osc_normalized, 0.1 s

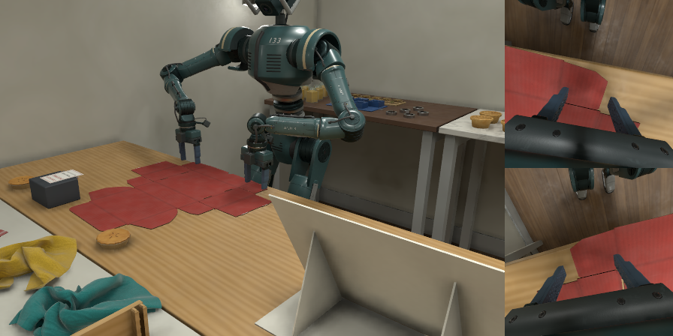R 352 -181 29, 0 6 -100, -1 100 6, 84. L 349 193 29, -1 -5 -100, -1 100 -5, 70. Base. Camera 1384 1257 586, -65 -68 -32, -72 69 -1

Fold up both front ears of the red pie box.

[-0.001, 0.001, -0.037, 0.000, 0.000, 0.000, -0.27, 0.000, -0.002, -0.037, 0.000, 0.000, 0.000, -0.27, 0.000, 0.000, 0.000]
